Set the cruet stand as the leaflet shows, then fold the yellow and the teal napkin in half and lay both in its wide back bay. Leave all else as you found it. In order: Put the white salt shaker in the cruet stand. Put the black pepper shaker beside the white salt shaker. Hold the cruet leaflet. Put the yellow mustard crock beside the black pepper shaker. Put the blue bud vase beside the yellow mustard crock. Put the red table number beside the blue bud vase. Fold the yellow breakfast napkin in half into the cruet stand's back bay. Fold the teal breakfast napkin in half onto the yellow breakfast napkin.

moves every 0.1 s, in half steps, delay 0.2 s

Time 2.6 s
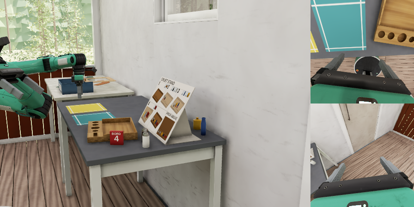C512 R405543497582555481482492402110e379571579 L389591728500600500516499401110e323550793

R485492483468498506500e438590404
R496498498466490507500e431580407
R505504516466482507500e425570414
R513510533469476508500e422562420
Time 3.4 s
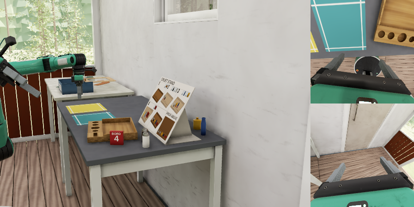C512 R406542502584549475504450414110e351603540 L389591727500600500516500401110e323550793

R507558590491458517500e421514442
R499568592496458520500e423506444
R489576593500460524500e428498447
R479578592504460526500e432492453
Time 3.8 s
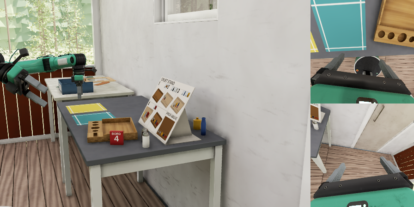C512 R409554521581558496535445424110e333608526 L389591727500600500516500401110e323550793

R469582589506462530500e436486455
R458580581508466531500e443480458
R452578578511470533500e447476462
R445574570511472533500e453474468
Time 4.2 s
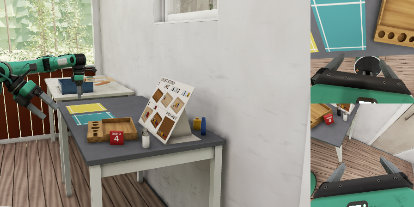C512 R404572540565574518566458437110e317607515 L389591727500600500516500401110e323550793

R443568565511476533500e460474471
R440560557512480531500e466472475
R442550549512482531500e470472476
R441544543510484529500e474472480
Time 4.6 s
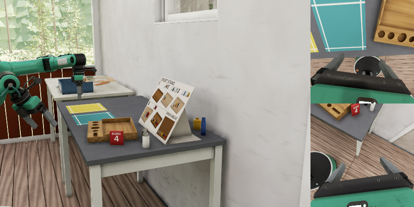C512 R392588556539585535584482450110e307601507 L389591727500600500516500401110e323550793

R445538538510488527500e479474484
R450530532510490523500e483478485
R456524527508492521500e487480487
R464518521505494518500e491484491
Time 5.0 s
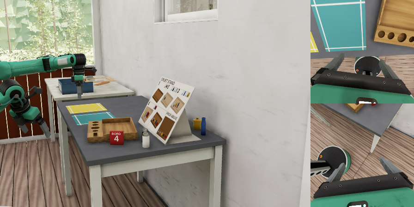C512 R380598565516588545591505458110e300596503 L389591727500600500516500401110e323550793

R471514514505496514500e494486494
R479510510503496512500e496490494
R485504507503498508500e498492496
R492502505
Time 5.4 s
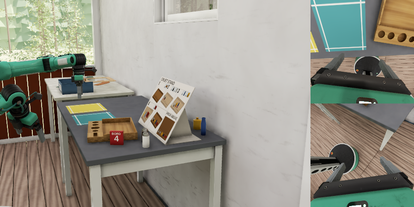C512 R373602569503587549591518463110e298592500 L389591727500600500516500401110e323550793

hold
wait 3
R498498500
R496496500
hold
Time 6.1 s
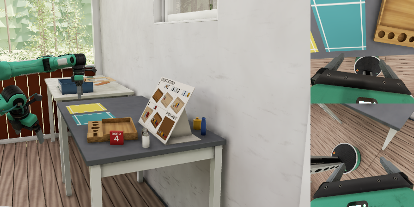C512 R372603570500587550591521463110e297591500 L389591727500600500516500401110e323550793

hold
hold
B502499501
B509498502
B518496503
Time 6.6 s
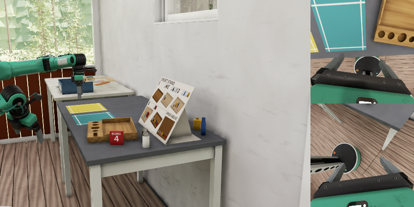C512 R372603570500587550591521463110e297591500 L389591727500600500516500401110e323550793

B528494505
B536493508
B542491509
B548490510
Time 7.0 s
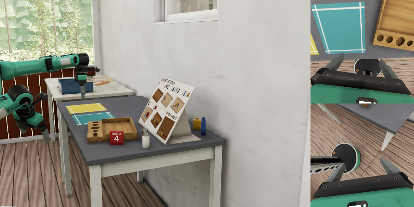C512 R380603571500587550591520464110e306591500 L395591728501600500517500401110e329550793

B554489511
B558488512
B560487512
B560488512
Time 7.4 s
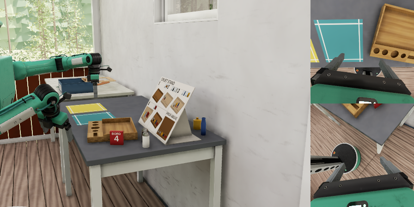C512 R403603574499587550592520467110e332591501 L414591732500600500520500402110e346550795

B560488513
B559488513
B556488512
B552489510
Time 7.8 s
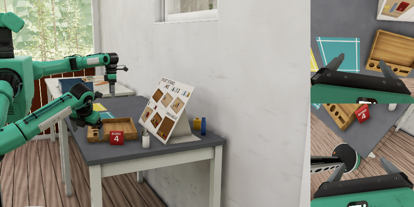C512 R434603578497587550593521471110e365591503 L438591737500600500524500403110e368550797

B546491509
B539492508
B532493507
B524495505
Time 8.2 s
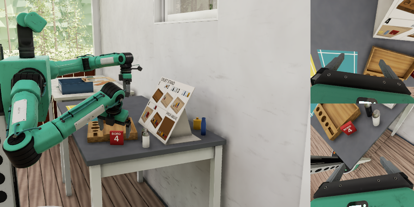C512 R460603583495587549594521474110e393591505 L459591741500600500527500404110e386550800

B515497503
hold
hold
hold
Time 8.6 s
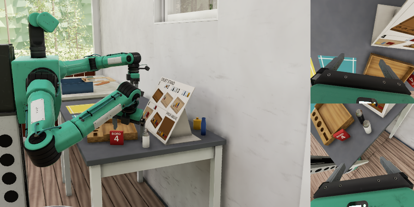C512 R472603586494587549595521475110e407591507 L469591744500600500528500404110e395550801

hold
hold
hold
hold
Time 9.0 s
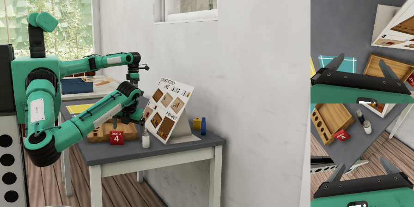C512 R472603586494587549595520475110e407591507 L468591744500600500528500404110e395550801

R503500514492498499460
R510502529486496499460
R513502535482494499471
R513504535482494499500e564494525
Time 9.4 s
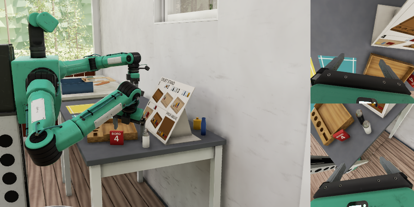C512 R472603587494588547595520475098e409589507 L468591744500600500528500404110e395550801

R515502537480494500500
R518504545476492498500
R523504558470490496500
R525504566468490496500e605516586
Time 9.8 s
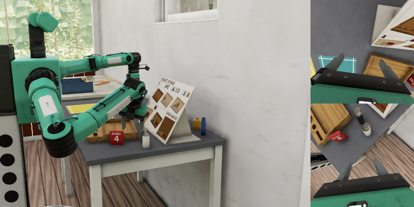C512 R476604595492594534596516477069e423586511 L468591744500600500528500404110e395550801

R527504566466490497500e601486580
R527506562465490495500e592474579
R527510564465488495500e586458578
R525514560467490495500e576444568
